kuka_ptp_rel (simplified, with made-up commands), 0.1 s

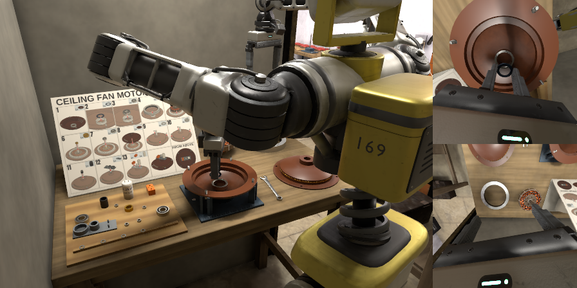R joints 127 39 -122 81 -62 88 -146, 501 -250 312, 1 0 -100, 0 100 0, 110. L joints 102 22 -120 113 -89 62 -47, 358 62 87, 0 0 -100, -71 71 0, 32. Torso joints 429. Base. Camera -274 535 542, 72 -54 -42, -61 -80 -1

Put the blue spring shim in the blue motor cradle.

L: PTP_REL {A1 -0.10, A2 -0.26, A3 0.04, A4 -0.03, A5 -0.09, A6 -0.01, A7 0.28}
L: GRIP(30.1)
